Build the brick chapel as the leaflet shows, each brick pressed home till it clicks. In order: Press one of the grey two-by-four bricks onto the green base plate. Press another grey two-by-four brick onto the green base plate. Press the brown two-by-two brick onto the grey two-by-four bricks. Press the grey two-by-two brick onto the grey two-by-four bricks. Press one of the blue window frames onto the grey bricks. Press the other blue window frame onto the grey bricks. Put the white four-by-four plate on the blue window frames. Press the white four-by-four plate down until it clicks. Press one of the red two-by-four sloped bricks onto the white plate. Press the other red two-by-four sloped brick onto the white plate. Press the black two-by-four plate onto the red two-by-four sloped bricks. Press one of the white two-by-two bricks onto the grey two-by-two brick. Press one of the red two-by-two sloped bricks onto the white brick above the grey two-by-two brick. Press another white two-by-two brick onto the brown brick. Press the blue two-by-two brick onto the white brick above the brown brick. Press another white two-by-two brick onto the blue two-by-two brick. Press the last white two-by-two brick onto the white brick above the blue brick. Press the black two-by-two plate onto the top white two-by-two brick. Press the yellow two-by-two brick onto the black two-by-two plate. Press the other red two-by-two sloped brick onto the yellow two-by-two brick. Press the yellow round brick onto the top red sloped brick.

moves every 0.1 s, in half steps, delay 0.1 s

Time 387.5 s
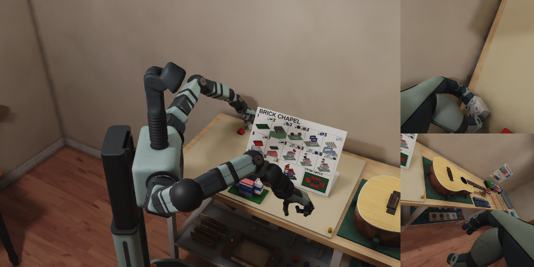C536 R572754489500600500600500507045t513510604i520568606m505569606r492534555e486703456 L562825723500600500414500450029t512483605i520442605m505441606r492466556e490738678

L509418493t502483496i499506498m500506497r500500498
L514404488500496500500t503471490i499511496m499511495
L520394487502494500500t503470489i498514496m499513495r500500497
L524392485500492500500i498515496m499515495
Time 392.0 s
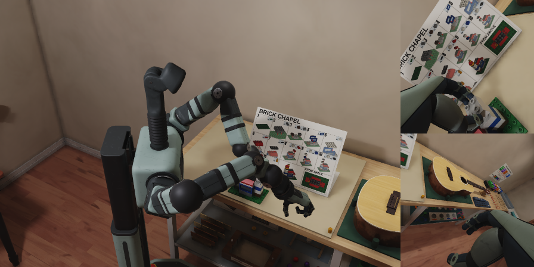C536 R572754488500600500600500507045t513510604i520568606m505569606r492534555e486703456 L560804590500600500447500415026t512480604i520442605m505442605r492464547e517705598

hold
hold
L493506505502498500500
L491512507
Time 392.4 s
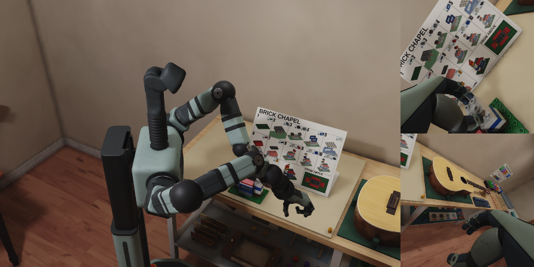C536 R572754488500600500600500507045t513510604i520568606m505569606r492534555e486703456 L560804591500600500447500415026t512480604i520442605m505442605r492464547e518705598

L489512506
L491510507
L493508505
L495506503
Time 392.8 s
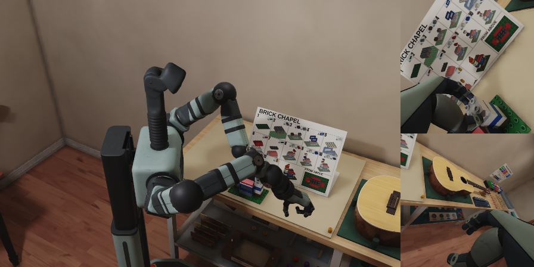C536 R572754488500600500600500507045t513510604i520568606m505569606r492534555e486703456 L558807592500600501448501415026t512480604i520442605m505442605r492464547e519706597

L497504504
L498504502
L498504502
hold
